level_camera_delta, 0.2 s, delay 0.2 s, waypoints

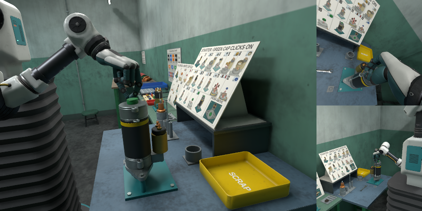R -88 109 559, 8 100 -4, 98 -8 -17, 1, tips 16 37 124, 23 54 125, 6 51 124, -10 41 58, -22 40 52. Base. Camera 361, -2 25 97, 100 7 0

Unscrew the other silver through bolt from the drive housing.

R500500499494410503499t498509497i499495498m500499499r500501499l500501499 B500500500
